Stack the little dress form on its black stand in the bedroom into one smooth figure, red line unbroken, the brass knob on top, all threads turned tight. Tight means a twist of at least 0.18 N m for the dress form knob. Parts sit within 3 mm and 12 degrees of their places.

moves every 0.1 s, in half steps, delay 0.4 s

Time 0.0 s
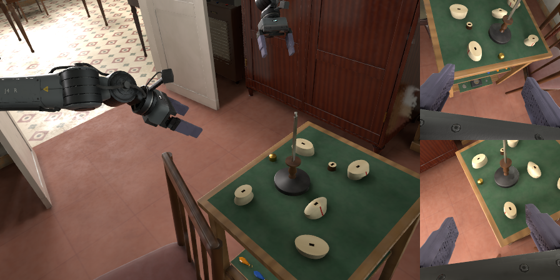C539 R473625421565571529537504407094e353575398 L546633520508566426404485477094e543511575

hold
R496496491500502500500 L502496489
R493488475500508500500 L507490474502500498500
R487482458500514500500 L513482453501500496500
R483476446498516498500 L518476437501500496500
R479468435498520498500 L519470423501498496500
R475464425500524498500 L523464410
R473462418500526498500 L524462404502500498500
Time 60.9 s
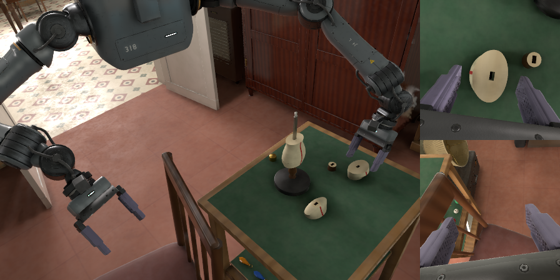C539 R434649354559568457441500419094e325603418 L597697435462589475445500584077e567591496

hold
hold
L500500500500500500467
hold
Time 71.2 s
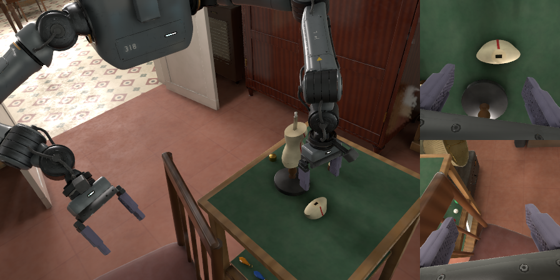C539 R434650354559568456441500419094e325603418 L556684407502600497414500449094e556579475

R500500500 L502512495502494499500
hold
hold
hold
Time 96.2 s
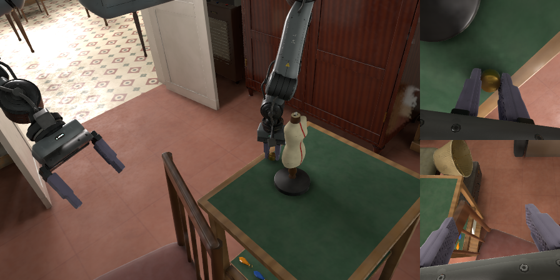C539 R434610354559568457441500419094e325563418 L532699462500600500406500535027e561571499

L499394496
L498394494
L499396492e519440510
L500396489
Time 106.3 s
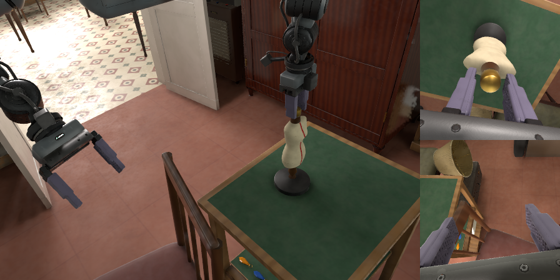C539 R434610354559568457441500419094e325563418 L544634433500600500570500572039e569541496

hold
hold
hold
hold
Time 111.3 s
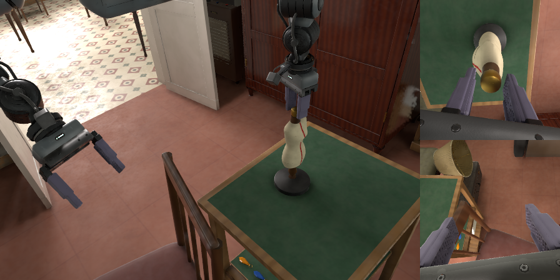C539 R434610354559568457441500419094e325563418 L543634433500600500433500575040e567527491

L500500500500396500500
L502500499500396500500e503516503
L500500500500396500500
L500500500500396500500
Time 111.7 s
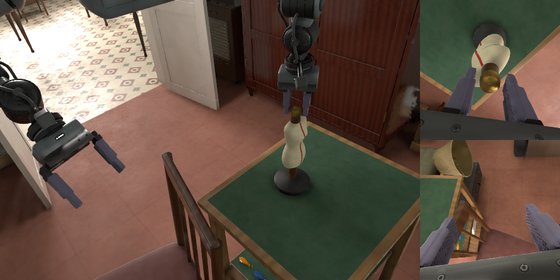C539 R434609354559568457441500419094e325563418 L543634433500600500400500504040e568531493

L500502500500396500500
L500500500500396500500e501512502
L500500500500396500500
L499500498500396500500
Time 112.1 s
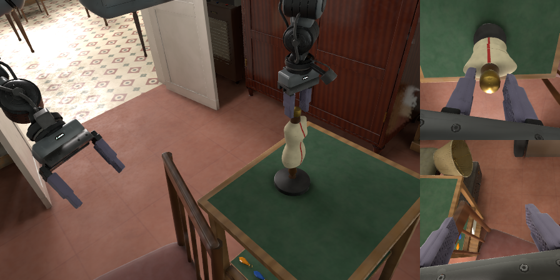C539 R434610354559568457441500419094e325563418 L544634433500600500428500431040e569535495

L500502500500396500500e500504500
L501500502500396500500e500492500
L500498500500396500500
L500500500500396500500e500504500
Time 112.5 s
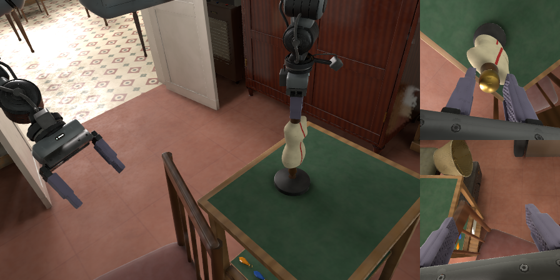C539 R434610354559568457441500419094e325563418 L543634432500600500490500401040e569539496

L498502501501396502500e500496494
L500498500500396500500
L500498500500396500500e499498498
L500502500500396500500e499492496
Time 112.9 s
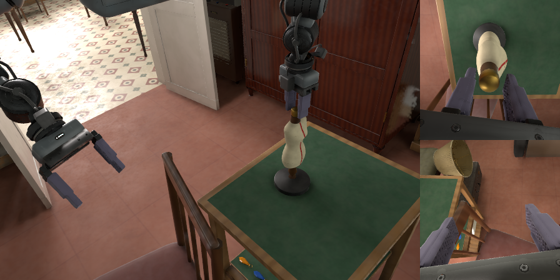C539 R434610354559568457441500419094e325563418 L544634433500600500572500430040e569539496

L500502500500396500500
L500500500500398500500
L500498500500408500500
L500500500500422500500
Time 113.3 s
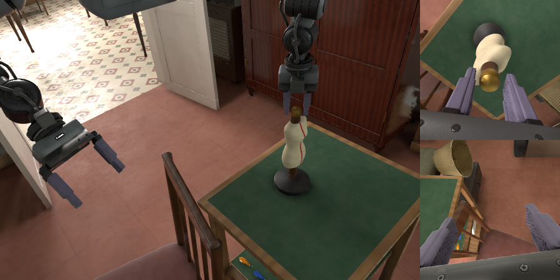C539 R434609354559568457441500419094e325563418 L543634432500600500600500503040e569538495

L500500500500454500500e500500500
hold
hold
L500502500500500500474
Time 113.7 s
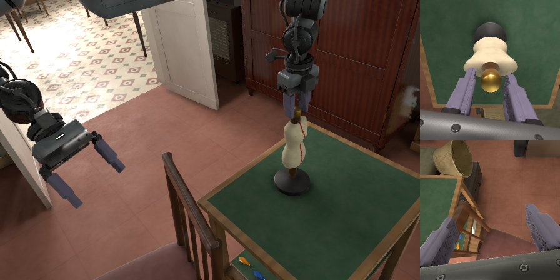C539 R434610354559568457441500419094e325563418 L543634433500600500574500567040e569542496

hold
hold
hold
hold
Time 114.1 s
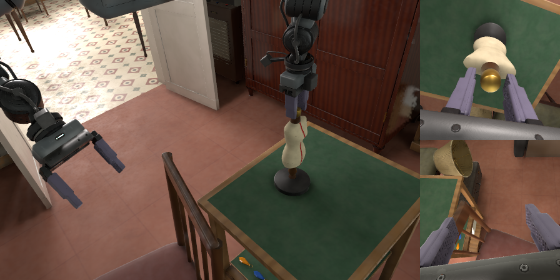C539 R434610354559568457441500419094e325563418 L543634433500600500570500572040e569541496

hold
hold
hold
L499498498500534500500
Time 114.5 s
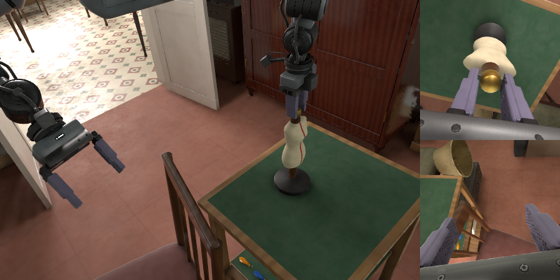C539 R434610354559568457441500419094e325563418 L544634433500600500570500572027e569541496

L499498498500570500500
L499498498500588500500
L500498500500598500500e500480494
L500500500501604502500
L500500500501604502500
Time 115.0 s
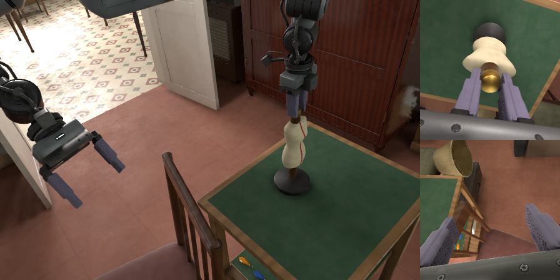C539 R434610354559568457441500419094e325563418 L544634433500600500586500551027e569540496

L500500500500604500500
L500500500500604500500e498480494
L500500500500604500500
L502500499500604500500
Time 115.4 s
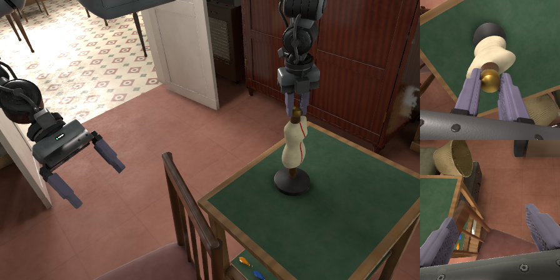C539 R434610354559568457441500419094e325564418 L543634433500600500597500476027e569537495

L502500499500604500500
L502500499500604500500e497476493
L502500499500604500500
L501500497500604500500
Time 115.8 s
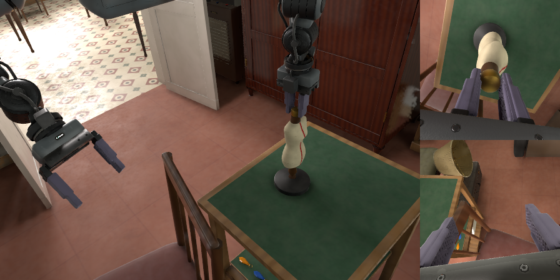C539 R434610354559568457441500419094e325563418 L543634433500600500551500414027e569533494

L501500497500604500500
L501500497500604500500e494474490
L501500497500604500500
L501500497500604500500
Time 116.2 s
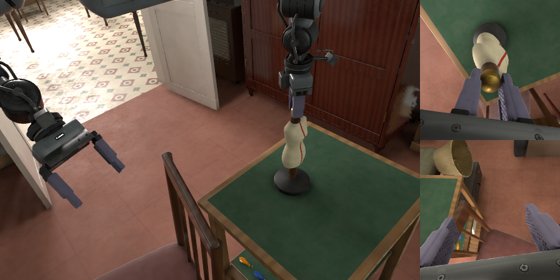C539 R434610354559568457441500419094e325563418 L543634433500600500483500401027e568529492

L501500497499604498500e496494495
L501500497499604498500
L501500497500604500500e500500500
L501500497500604500500e499502498
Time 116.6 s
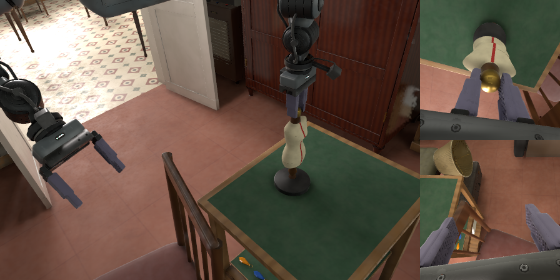C539 R434610354559568457441500419094e325563418 L543634433499600500412500452027e566524490

L499500498500606500500e503506503
L499500496500606500500
L499500496498604501500e500496500
L499500498498604501500e501504502
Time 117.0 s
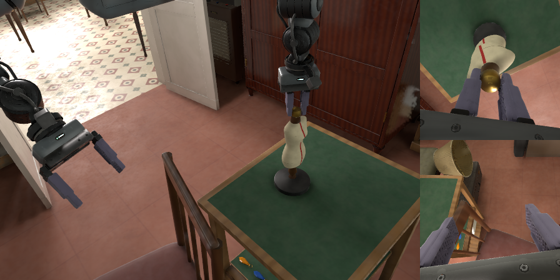C539 R434610354559568457441500419094e325563418 L543635433500600500405500530027e566523490

L499500498500604500500
L499500498500602500500
L499500498498594501500
L499500498500578500512
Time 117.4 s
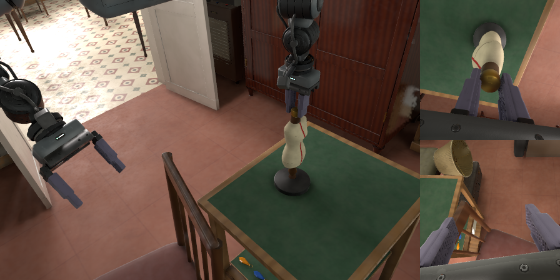C539 R434610354559568457441500419094e325563418 L544635433500600500447500585027e566524490

L499500498500546500500
hold
hold
hold
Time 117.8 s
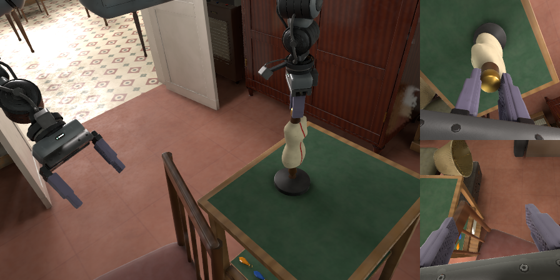C539 R434610354559568457441500419094e325563418 L544635433500600500518500598027e565520488

hold
hold
hold
hold
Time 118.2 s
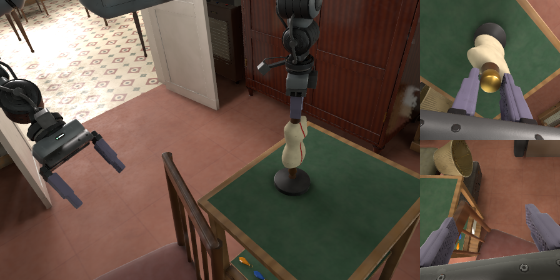C539 R434610354559568457441500419094e325563418 L543635432500600500531500595039e564520488

L500500500500466500500
L500500500500432500500
L500500500500412500500
L500500500500402500500
L500500500500396500500
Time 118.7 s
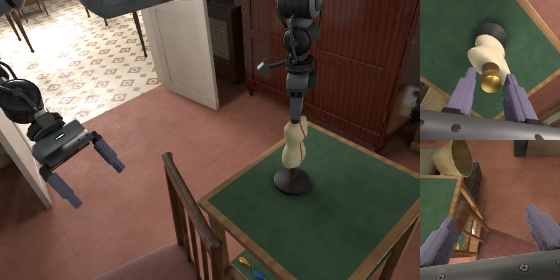C539 R434610354559568457441500419094e325563418 L544635433500600500520500598039e565521488

L500500500500396500500e505516507
L500500500500396500500
L500500500500396500500
L500500500500396500500
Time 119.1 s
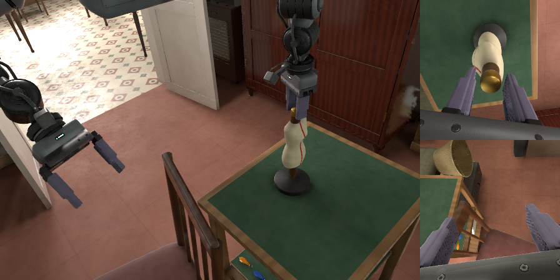C539 R434610354559568457441500419094e325563418 L543635433500600500441500581039e567526491

L500500500499396498500
L500500500499396498500
L500500500500396500500e502512506
L500500500500396500500
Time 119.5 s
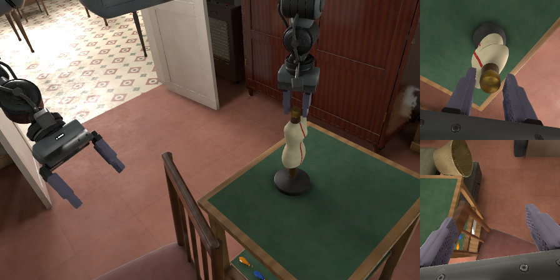C539 R434610354559568457441500419094e325563418 L543635433500600500403500524039e568530492

L499498498500396500500
L500500500500396500500
L500500500500396500500
L500500500500396500500e501512502
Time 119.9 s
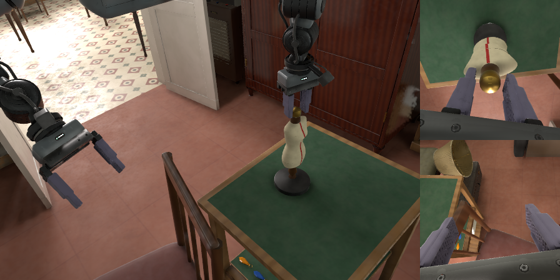C539 R434610354559568457441500419094e325563418 L543634433500600500421500438039e569534494

L500500500500396500500
L500500500500396500500e500502500
L500500500500396500500e499494498
L500500500500396500500
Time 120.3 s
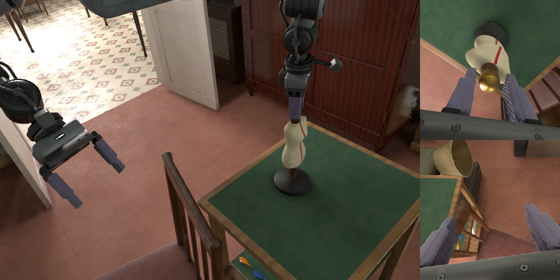C539 R434610354559568457441500419094e325563418 L543634432500600500490500401039e569538495

L501500502500396500500e501502502
L500500500500396500500e500496500
L499498498500396500500
L500500500500396500500e500500500
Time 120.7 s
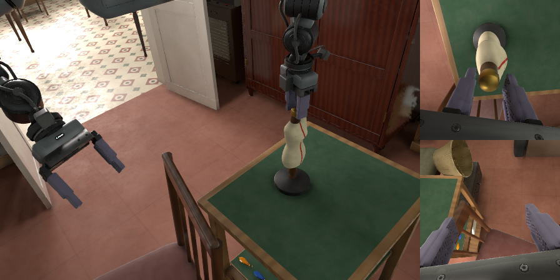C539 R434610354559568457441500419094e325563418 L543634433500600500564500423039e569539495

L500500500500396500500e500494500
L499498498500396500500
L500500500500398500500e501508502
L501502502500406500500
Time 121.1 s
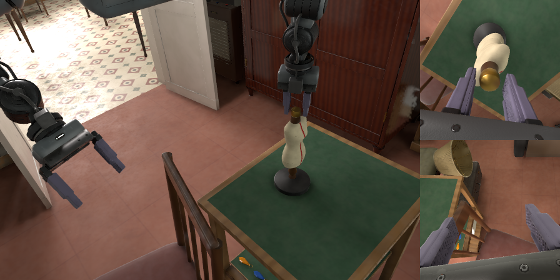C539 R434610354559568457441500419094e325563418 L543634433500600500599500483039e569539495

L501500502500422500500
L500500500500456500500
L499500498498486501500
hold
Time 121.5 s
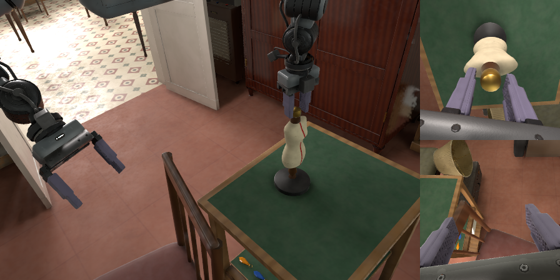C539 R434610354559568457441500419094e325564418 L544634433500600500583500556039e569540496

L500500500500500500474
hold
hold
hold
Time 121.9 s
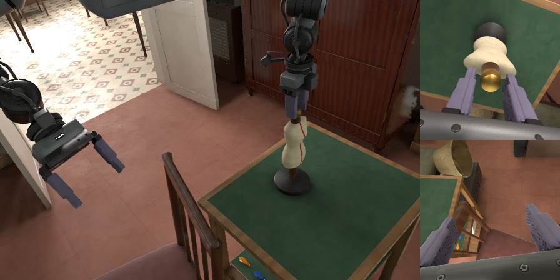C539 R434610354559568457441500419094e325563418 L543634433500600500570500572039e569541496

hold
hold
hold
hold
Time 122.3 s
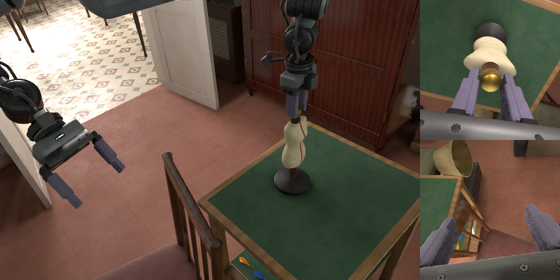C539 R434610354559568457441500419094e325563418 L544634433500600500570500572026e569541496

hold
L500500500500534500500
L500500500500570500500
L500500500500588500500e499482492
L500500500500598500500
L500500500500604500500
L500500500500604500500
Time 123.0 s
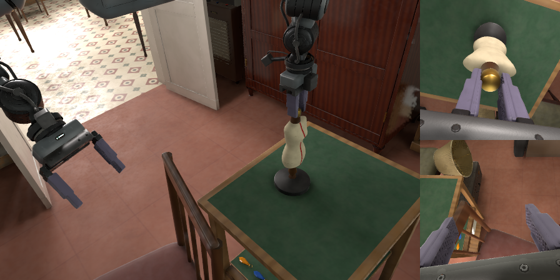C539 R434610354559568457441500419094e325563418 L544634433500600500582500558026e569541496

L500500500500604500500e498478494
L500500500500604500500
L500500500500604500500
L502500499500604500500
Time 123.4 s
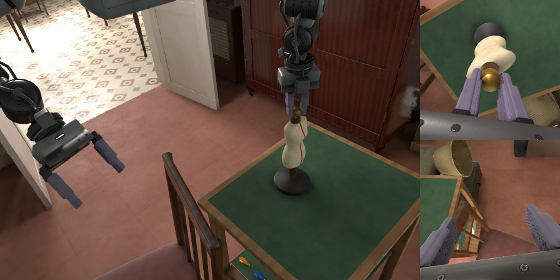C539 R434610354559568457441500419094e325564418 L543634433500600500597500476026e569537495

L502500499500604500500e497480493
L502500499500604500500
L502500499500604500500
L502500499499604498500e494476490
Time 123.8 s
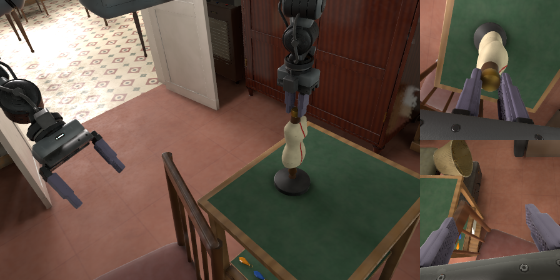C539 R434610354559568457441500419094e325563418 L543634433500600500559500419026e569533494

L501500497499604498500
L501500497500604500500
L501500497500604500500
L501500497499604498500
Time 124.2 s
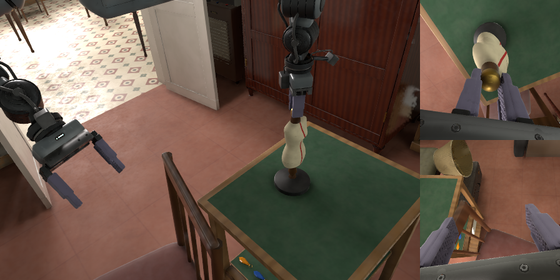C539 R434610354559568457441500419094e325563418 L543634433500600500483500401026e568528492

L501500497499604498500e495492493
L501500497500604500500
L500500496500604500500e499498498
L500500496498604501500
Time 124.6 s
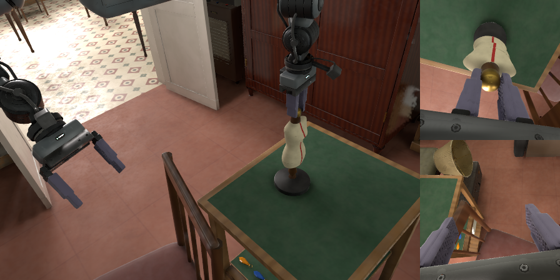C539 R434610354559568457441500419094e325563418 L543634433500600500412500452026e567524490

L499502496498604501500e500500500
L499502496500606500500e503506503
L499502496500604500500
L499502496500604500500e499502498
